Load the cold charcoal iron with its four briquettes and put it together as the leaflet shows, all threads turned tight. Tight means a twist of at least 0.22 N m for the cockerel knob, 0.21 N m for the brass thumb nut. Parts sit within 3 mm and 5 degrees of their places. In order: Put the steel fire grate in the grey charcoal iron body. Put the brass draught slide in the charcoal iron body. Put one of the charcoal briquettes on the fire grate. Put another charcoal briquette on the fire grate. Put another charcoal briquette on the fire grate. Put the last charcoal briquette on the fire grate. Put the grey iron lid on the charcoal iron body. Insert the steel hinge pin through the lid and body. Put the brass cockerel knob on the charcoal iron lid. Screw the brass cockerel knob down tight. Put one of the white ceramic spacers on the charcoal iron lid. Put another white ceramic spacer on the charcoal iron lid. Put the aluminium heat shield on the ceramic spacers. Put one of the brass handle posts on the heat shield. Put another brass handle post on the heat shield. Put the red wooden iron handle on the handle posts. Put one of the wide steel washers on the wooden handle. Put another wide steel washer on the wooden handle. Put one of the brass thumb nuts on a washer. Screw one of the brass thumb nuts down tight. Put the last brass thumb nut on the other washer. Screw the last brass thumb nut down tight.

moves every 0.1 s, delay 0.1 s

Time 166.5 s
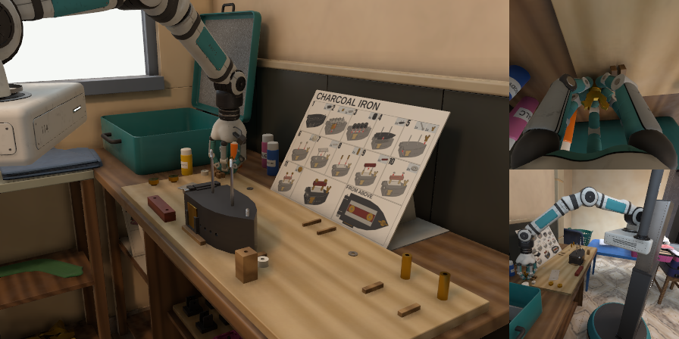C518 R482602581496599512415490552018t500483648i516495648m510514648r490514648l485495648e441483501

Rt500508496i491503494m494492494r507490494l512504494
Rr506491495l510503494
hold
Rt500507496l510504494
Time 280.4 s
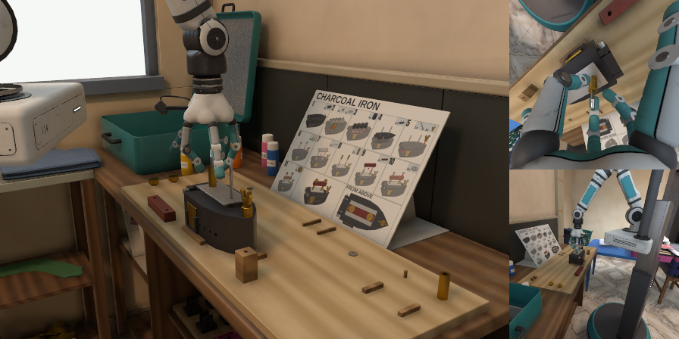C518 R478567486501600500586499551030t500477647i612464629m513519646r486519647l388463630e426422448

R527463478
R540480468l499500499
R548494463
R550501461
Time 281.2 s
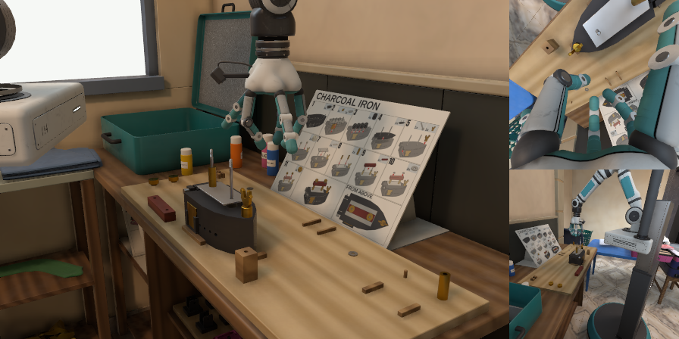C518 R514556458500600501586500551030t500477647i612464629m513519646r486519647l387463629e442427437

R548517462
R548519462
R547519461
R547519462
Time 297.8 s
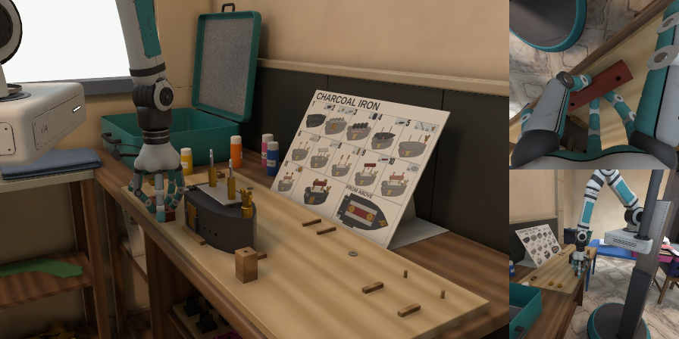C518 R447602506500600500588500548027t500478648i613463629m512517648r488517648l388463629e431442481

Rt500513494i494502505m496494495r505491495l506502505
Ri494502505m497493496l506502505
Ri494502505l506502505
Ri494502505l506502505
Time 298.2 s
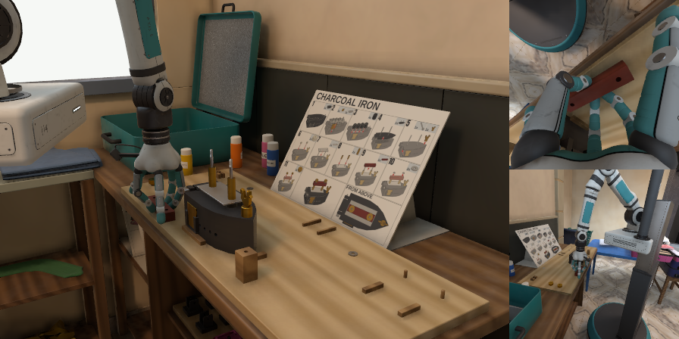C518 R447603506500600500588500548025t500480647i607465634m511517646r489517647l394465635e431442481

Ri494502505r504490495l506502504
Ri494502504l506502504
R500497499i494502504m498493497l506502504
R500493499i495502503l506503504
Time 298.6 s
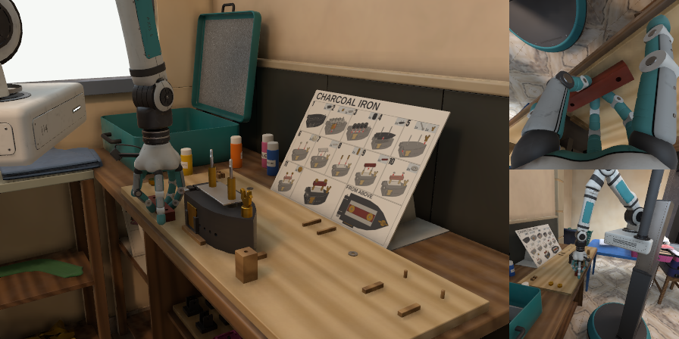C518 R447602506500600500588500548024t500480647i599468640m511517646r489517647l401467640e431442481

R500485499i495502503r503490495l507503504
R499476499
R499464499i496501502m499492497l505501502
R499451499i497501502r503490496l504501502
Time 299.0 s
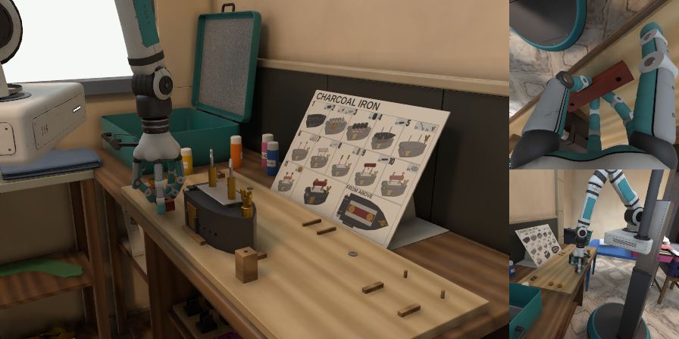C518 R447595506500600500588500548024t500480647i595469643m511517646r489517647l407470643e429437477

R501441498
R503437496
R511439492
R522445486
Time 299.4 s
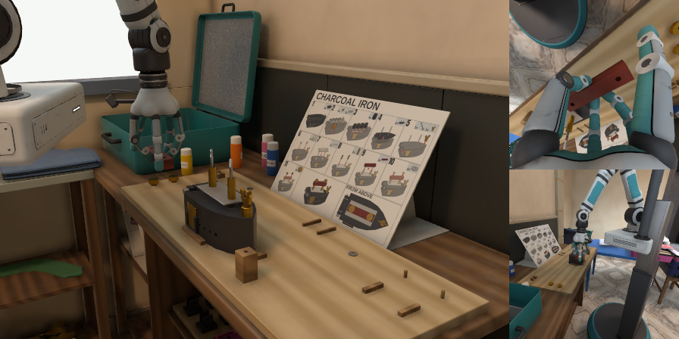C518 R449566505501600501588499548024t500480647i592470644m512517646r489517647l411471645e415420454

R534456480
R545470473i501500499r502490495
R553481468
R555486467499499500500
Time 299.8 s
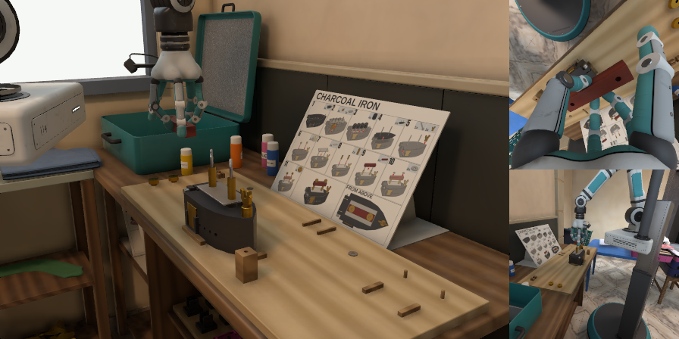C518 R467551494500600501588500548024t500480647i593470644m512517646r489516647l411471645e414417443

R552488468t500512494i498500501m499493498r501490496
R547490470
R537492476
R524495485
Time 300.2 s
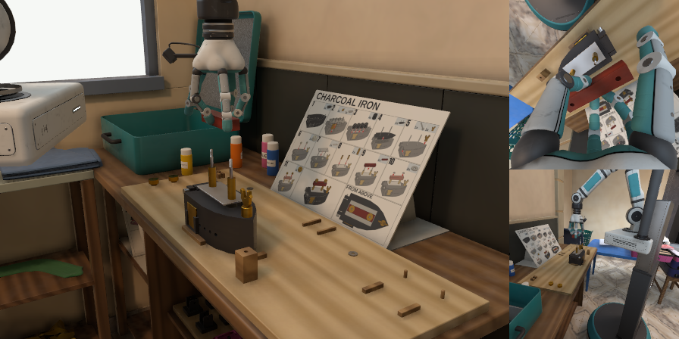C518 R486547483499600501587500549024t500480647i591470645m512517646r489516647l411471645e419418441

R513497491
hold
Rm500492497r501489496
hold
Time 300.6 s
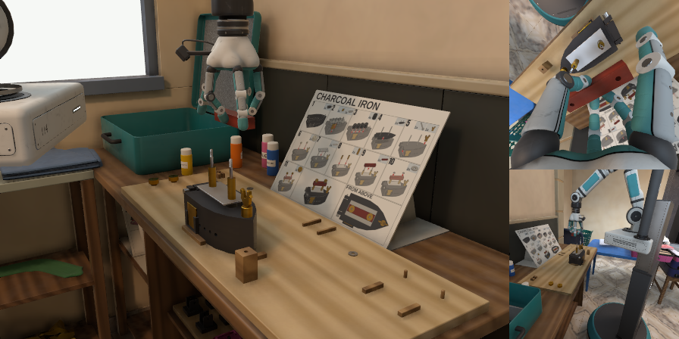C518 R491546480500600500587500549024t500480647i591470645m512517646r489516647l411471645e422419441

hold
hold
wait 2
R495506497
R491514494
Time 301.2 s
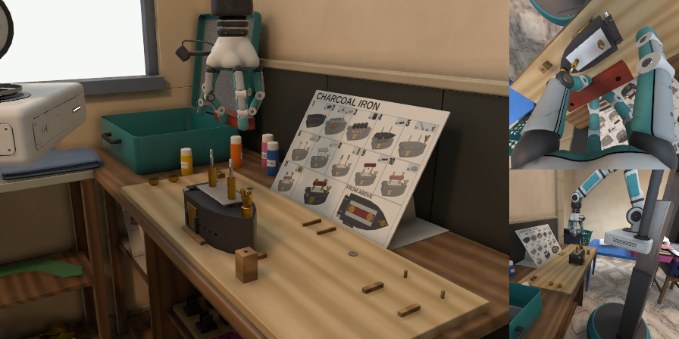C518 R490547479500600500587500549024t500480647i591470645m512517646r489516647l411471645e422419441

R487519492500500501500
R486520492
R489520494499499501500
R492518495
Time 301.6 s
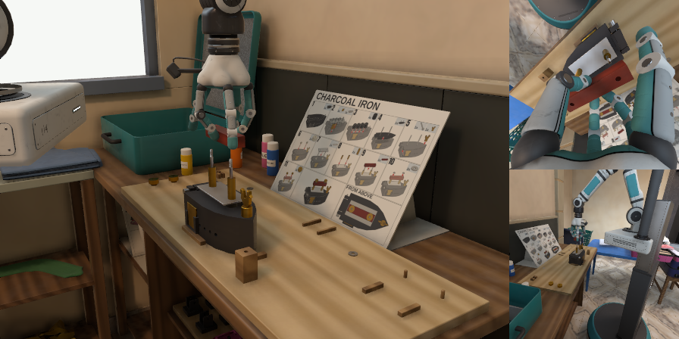C518 R486555477499600500587501549024t500480647i591470645m512517646r489516647l411471645e423420441

R496513497
R498508498
R499504499
hold
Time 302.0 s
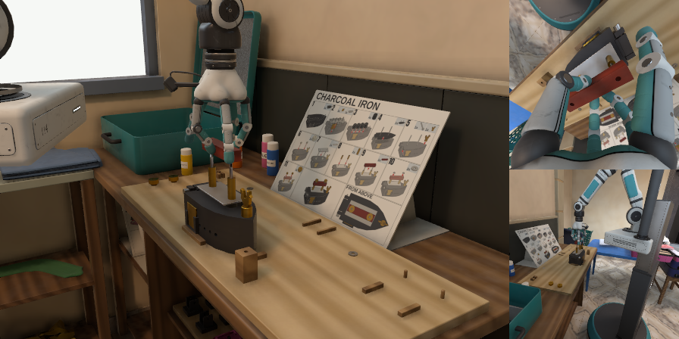C518 R484561476498600499587502550024t500480647i591470645m512517646r489516647l411471645e427421444

Rm501492497r500489496
hold
hold
R499503499
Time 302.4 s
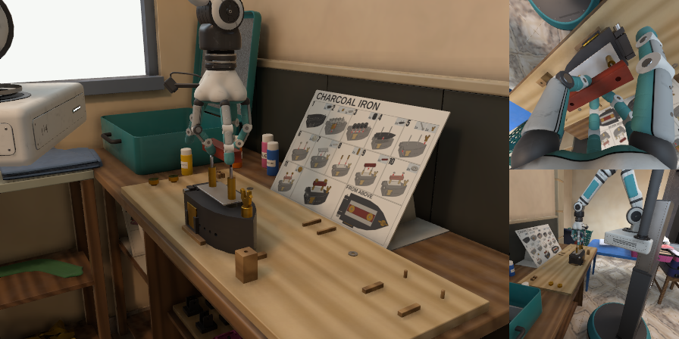C518 R484561476498600499587502550024t500479647i591470645m512517646r489516647l411471645e427421444

R499508499
R499513499
R499516499
R499514499
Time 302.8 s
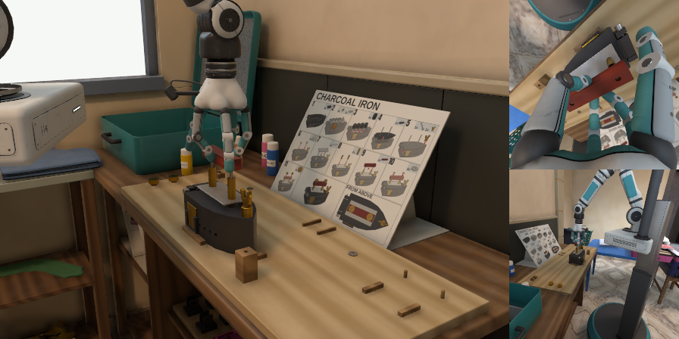C518 R484567476498600499587502550024t500479647i591470645m512516646r489516647l411471645e431423446

R499509498
hold
R499500499
hold
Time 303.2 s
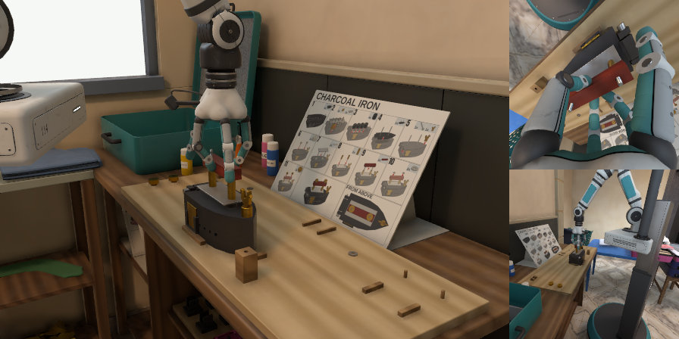C518 R484569476498600499587502550024t500479647i591470645m512516646r489516647l411471645e433424447

Rt500513493m502492497r500490496
Rt500510495m500495498r501493497
Rt500503498m500498499r500497499
Rt500499500m500501500r499500500
Rr499500500
Rm501501500r499501500
Rt500500499
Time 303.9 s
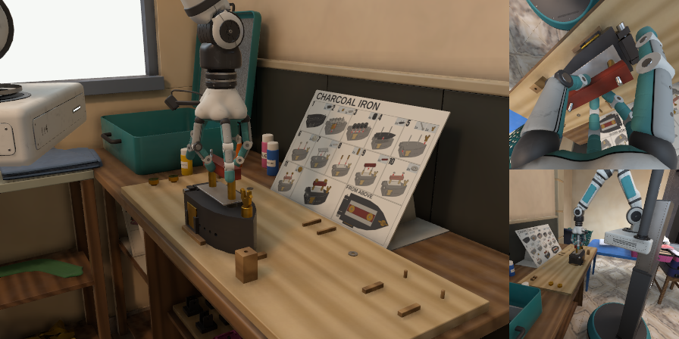C518 R484569476498600499587502550028t500477648i591470645m512518646r488517647l411471645e433424447

Rt500497500m503502500r498503500
Rt500493499i507498496m504505500r495506499l492497496
Rt500492499i513496492m505507500r495507499l485495491
Rt500495500i513496492m503505501r496505500l485495491
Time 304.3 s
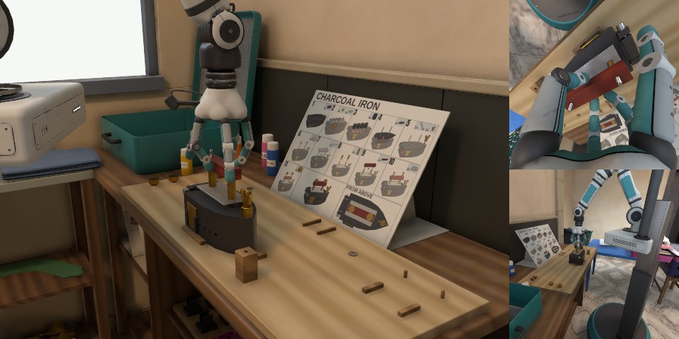C518 R484569476498600499587502550040t500471647i597468642m516522646r484522646l404469642e433424447

Rt500499500i512496491m502502500l487496491
Ri510497492l490497492
Ri508498493
Rl496499496
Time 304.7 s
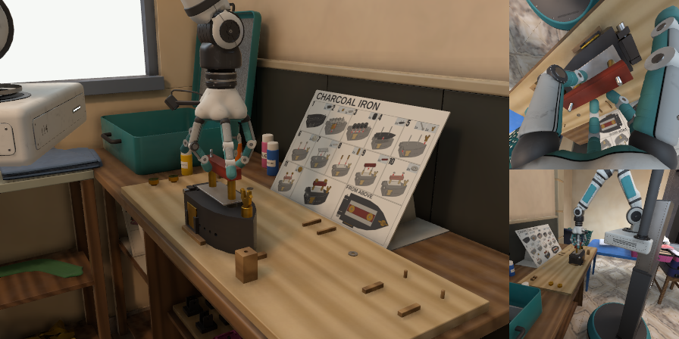C518 R484569476498600499587502550044t500470647i610464632m517524646r482525647l390464631e433424447

R499497499
R499491499i501499499l498499498
R499486498l496499496
R499483498l496499496
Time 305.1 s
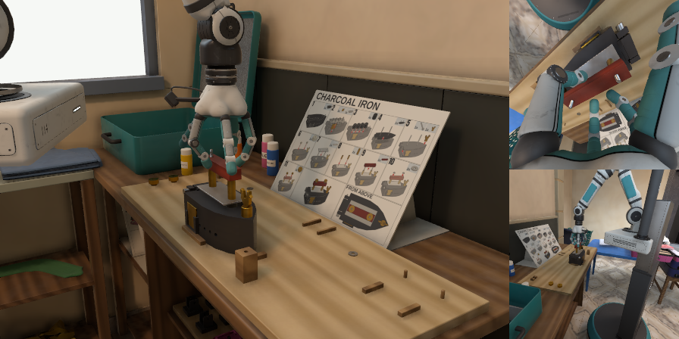C518 R484566476498600499587502550044t500470647i613463629m518524646r482525647l389464631e431423446

R499484499l498499498
R499490499l498499498
hold
Rl499500499
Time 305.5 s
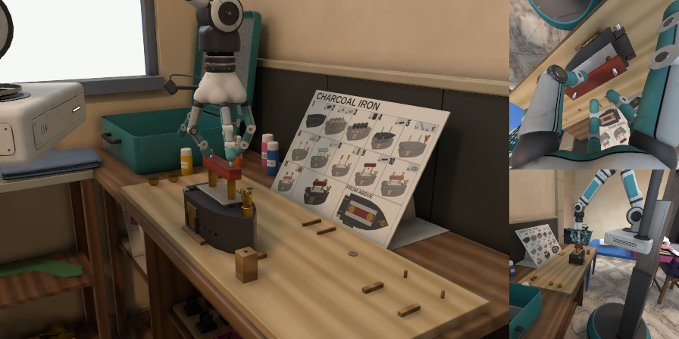C518 R484562476499600499587502550044t500470647i612463629m518524646r482525647l387463629e428421444

hold
hold
hold
Rt500497501m502503502r498502501
Rt500483505m510514505r490514504
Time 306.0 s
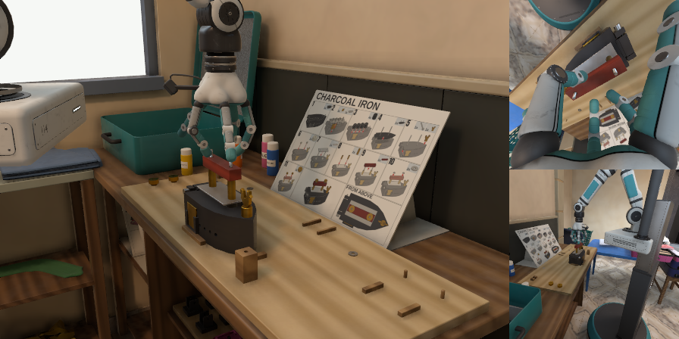C518 R484562476498600499587502550045t500469647i612463629m518525647r482525647l389464631e428421444

Rt500461505m520527504r477531504
Rt500452500m529540500r473537500
Rt500462496m523532497r475534496
Rt500478495m516523495
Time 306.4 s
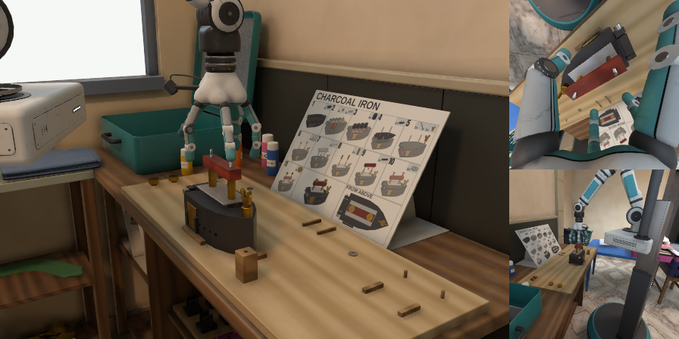C518 R484562476498600499587502550140t500420650i612463629m545562650r455562650l389464631e428421444

Rt500488496m508511496r492511496
Rt500494498
hold
Rt500499500
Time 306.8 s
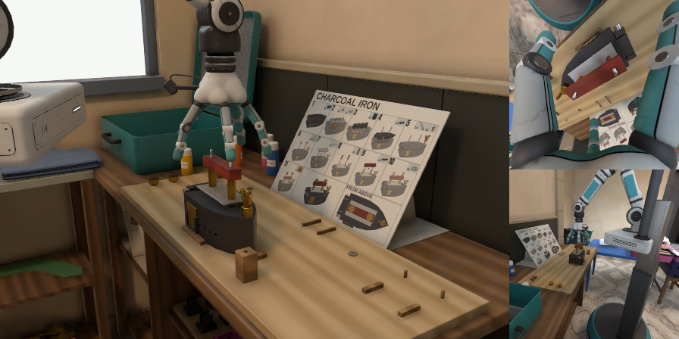C518 R484562476498600499587502550158t500409646i612463629m553572647r447573647l389464631e428421444

R500494499t500510500m498497500r502497500
R500486499t500514500m496494500r504494500
R512482494501499500500t500512500m494492500r506492500
R532482485501498500500t500508500m494492500r506492500
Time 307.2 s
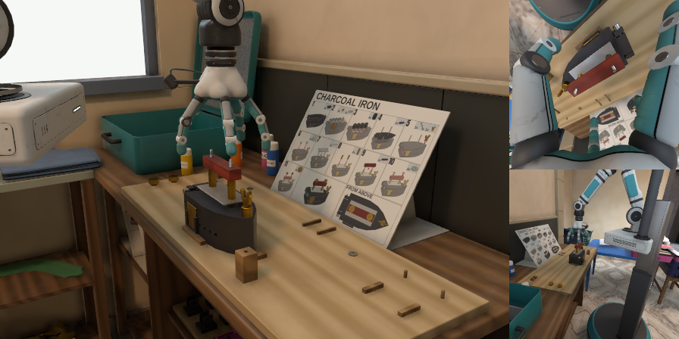C518 R486557475498600499587502550146t500421647i612463629m548567647r451567647l389464631e426420442

R549488478500497500500t500506500m494492500r506492500
R556495476500496500500t500505500m494492500r506492500
R558502475500496499500t500505500m494491500r506491500
R557508475500495499500t500505500m494491500r507491500
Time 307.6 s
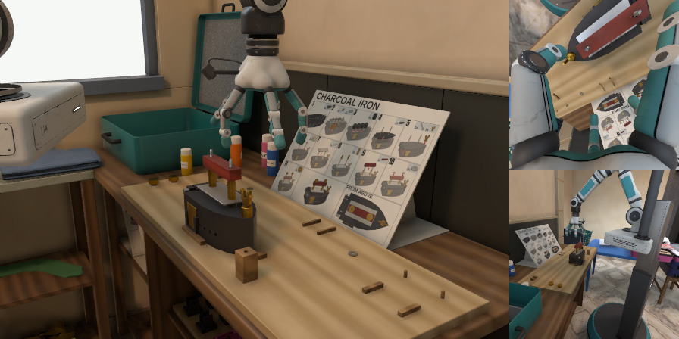C518 R507554467498600500584502554127t500428647i612463629m542558647r458558647l389464631e434423441

R553518477500495499500t500506500m493491500r507491500
R548531479500495498500t500507500m493491500r507491500
R543540481500495498500t500508500m493491500r507491500
R541543482500495498500t500508500m493491500r507490500
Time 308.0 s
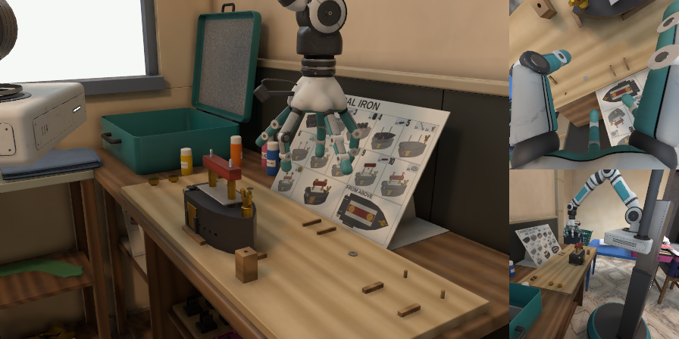C518 R532567456499600500579501561101t500437647i612463629m533545647r467546647l389464631e457439439

R536546484500496498500t500508500m493491500r507490500
R529548486500497499500t500508500m493490496r507490496
R518542491t500508500m493490492r507491492
R507531496t500509500m494491489r506491489
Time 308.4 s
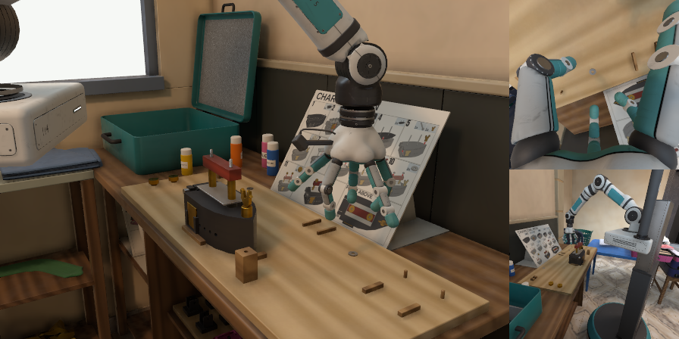C518 R545585451498600500576501565077t500446647i612463629m525535645r475535644l389464631e469452438

R500518500t500510498m494492490r506492490
Rt500511494m494492494r506492494
R499500500t500511490m494491497r506491497
Rt500511488
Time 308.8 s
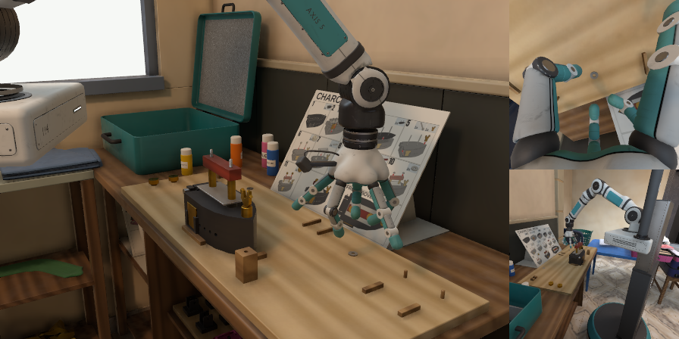C518 R546592450499600500576500565051t500459643i612463629m517524634r483524634l389464631e473459439

Rt500510492m497496499
Rt500510496
Rt500508499
Rt500500502
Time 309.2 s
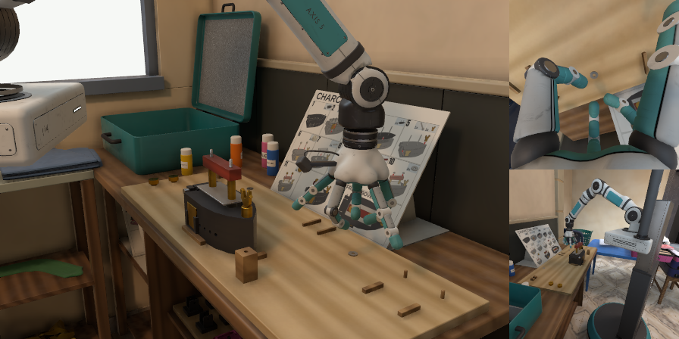C518 R546592450500600500576500565033t500474633i612463629m514519633r486519633l389464631e473459439

Rt500497500i498501502m497496498r503497498l500500499
Rt500503499i501500500m500499500r501500500l498499498
Rr500501500l497499497
Rm501502501r499501501
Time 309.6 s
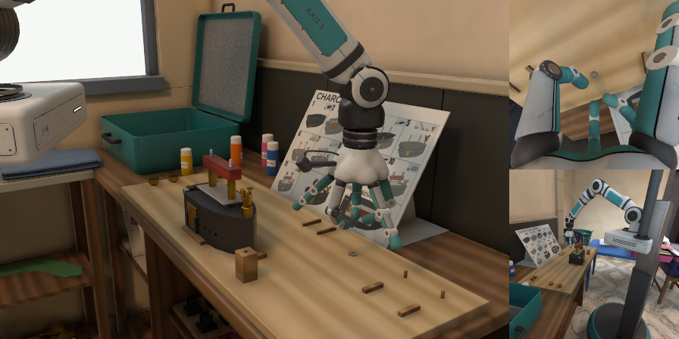C518 R546592450500600500576500565029t500476633i613463629m513517632r487518632l389464631e473459439

Rt500501500l498499498
hold
hold
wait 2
R499505499
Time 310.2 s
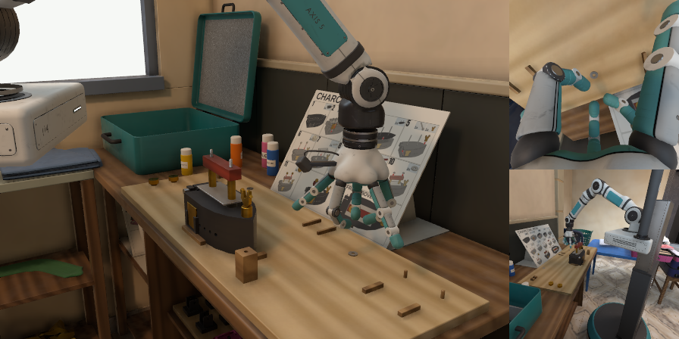C518 R546592450500600500576500565030t500477633i612463630m513519633r487518633l387463629e473459439

R499512499
R499520499
R499524499
R499523499
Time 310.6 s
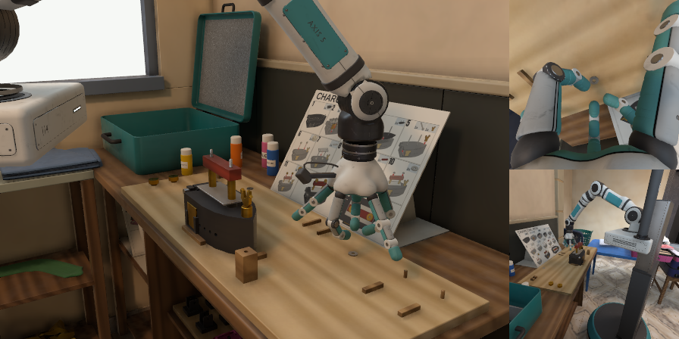C518 R546600450499600500576500565030t500477633i612463630m513519633r487518633l387463629e476464439

R499519499
R499514499
R499509499
R499504499
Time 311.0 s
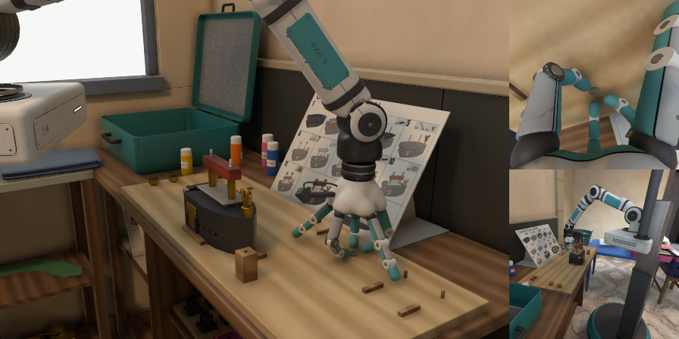C518 R546607450499600500576500565030t500477633i612463630m513519633r487518633l387463629e478469439

hold
hold
Rt500503500m498497500r502497500
Rt500505500m497496500r503496500
hold
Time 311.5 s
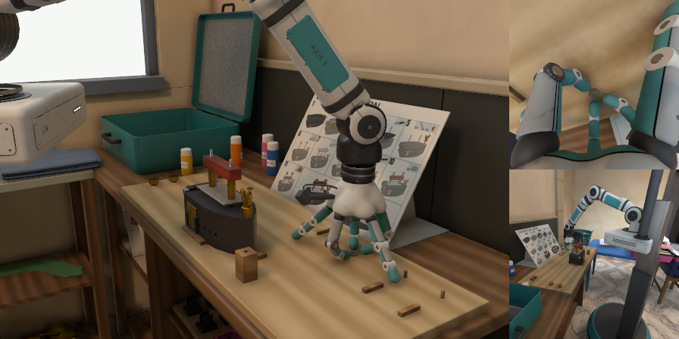C518 R546607450500600500576500565024t500480632i612463630m512516632r488516632l387463629e478469439

Rt500504500m497496500r503496500
Rt500504500m497496500r503496500
Rt500504500
Rt500504500m497496500r503496500
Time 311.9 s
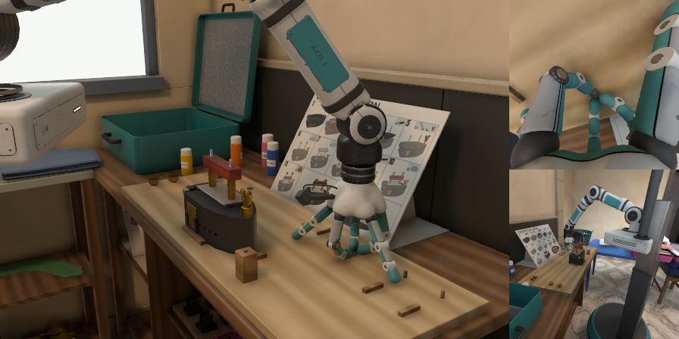C518 R546608450500600500576500565014t500485632i612463630m509512632r492512632l387463629e478469439

Rt500504500m498496500
Rt500501500m500500499r500500499
Rt500503497i499500501m499498497r501498497l502501502
Ri495502504m498498497l506502505
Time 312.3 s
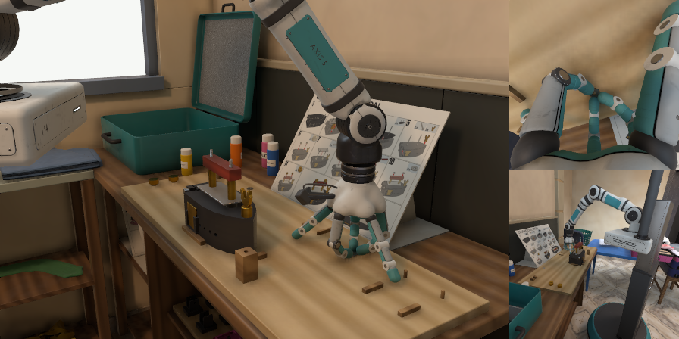C518 R546607450500600500576500565012t500486633i612464630m508512632r492512632l387463629e478469439

Ri493502506l507502506
Ri494502505l506502505
Ri494502505l506502505
hold
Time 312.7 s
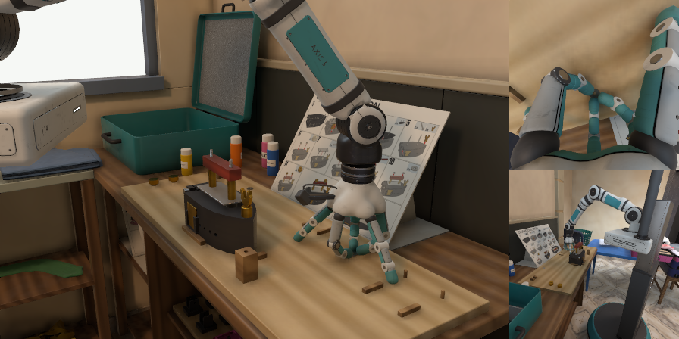C518 R546607450500600500576500565013t500486632i607465634m508512632r492511632l392465633e478469439

R499498499
R499494500l506502505
R499491500
R500488499
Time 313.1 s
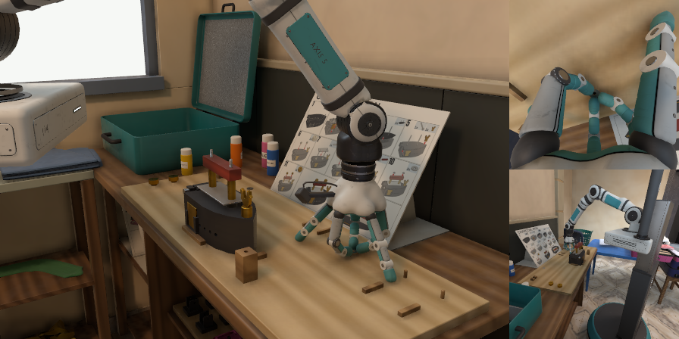C518 R546605451500600500576500565013t500486632i603467638m508512632r492511632l397466638e477468440

R499483499
R499476499
R499465499
R498451500
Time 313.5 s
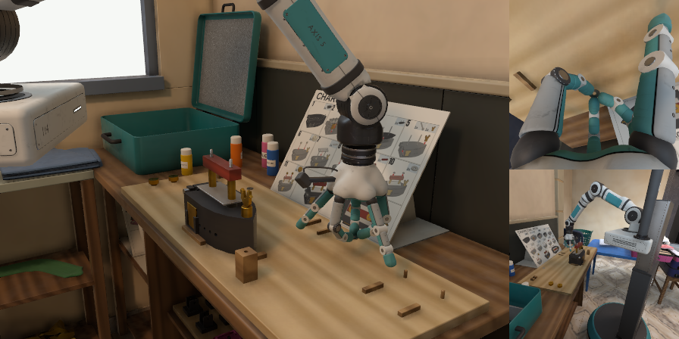C518 R546597450500600500576500565013t500486632i602467638m508512632r492511632l399467639e475463439

R488444505
R474446512500502500500
R464451517500503500500
R460454519500503501500
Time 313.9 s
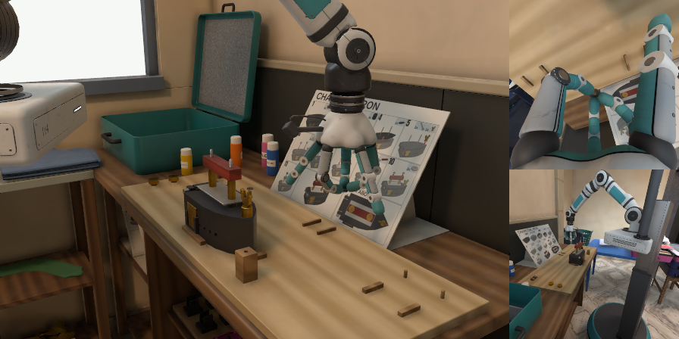C518 R536572455501600500578499563013t500486632i602467638m508512632r492511632l399467639e460442440

R457458521500504501500
R454463522500504501500
R450473524500504501500
R447485526500505501500
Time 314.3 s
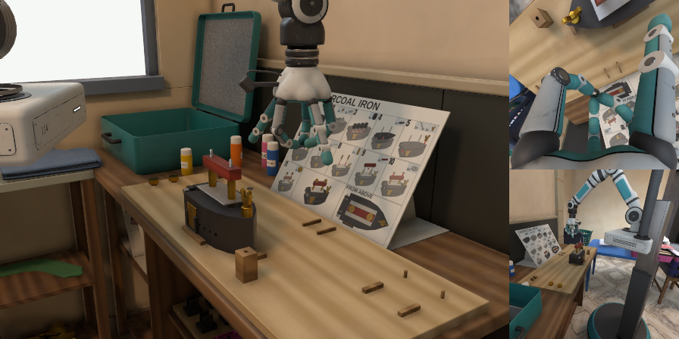C518 R516556466501600500581500558013t500486632i602467638m508512632r492511632l399467639e442428441

R444493528500504501500
R443497528501504501500
R444499527501504500500
R446501526500503500500
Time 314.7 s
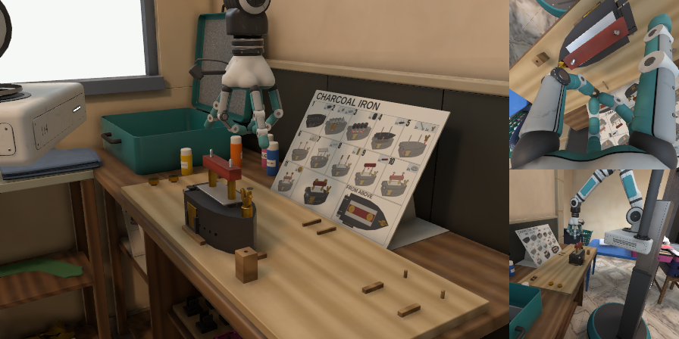C518 R492554478501600500585499553013t500486632i602467638m508512632r492511632l399467639e427421443

R457504521500502501500
R473508513
R487508506
R495504501
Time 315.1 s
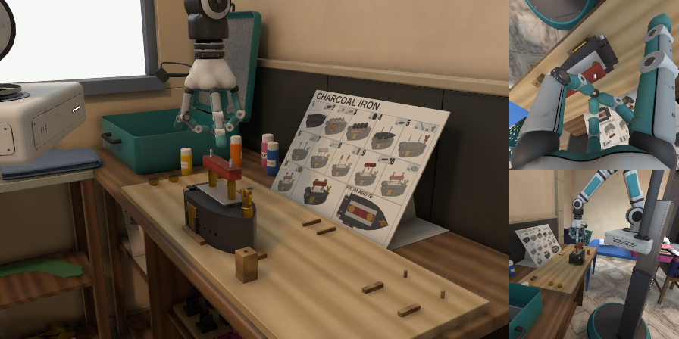C518 R479557485500600499586500551013t500486632i602467638m508512632r492511632l399467639e422420445

hold
R499499499
hold
Ri499500501m499497498r503498498
hold
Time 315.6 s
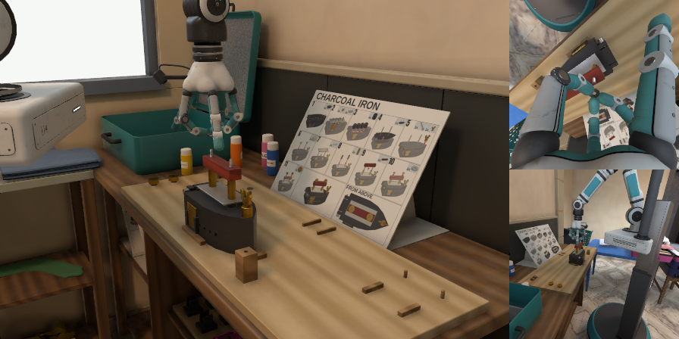C518 R478557485500600500586500551013t500486632i602467638m508512632r492511632l399467639e422420445

hold
hold
R499505499
R499511499
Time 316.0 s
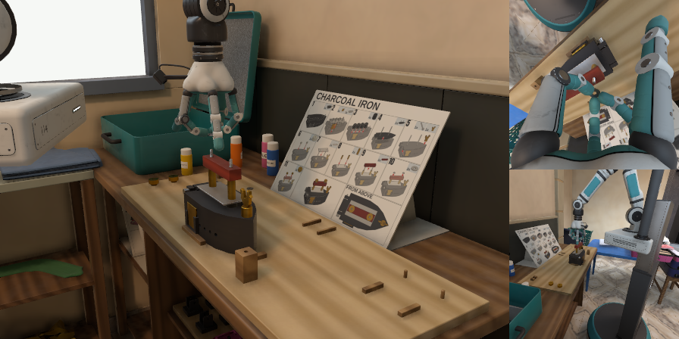C518 R478558485500600500586500551012t500486632i601467639m509511632r493512632l399467639e423420445

R500514499
R500513499500500501500i501500499m497498498r501498499
R500510499
R499508499
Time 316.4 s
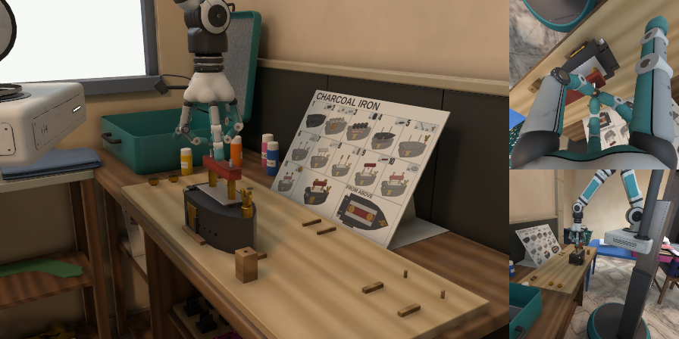C518 R479564485499600500586501551013t500486632i600467640m509512632r492512632l399467639e427422448

R499506499
R498507499
R499510499
R499511499t500500502m498496497
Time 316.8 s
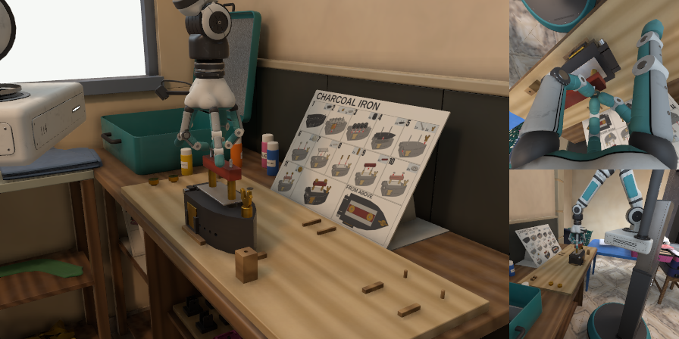C518 R478566485499600500586501551012t500488629i597468642m508512632r492512632l399467639e429423450

R500505499t500500501m500498499r501498499
Rt500501500m500499500r501498499
Rm499499500
hold
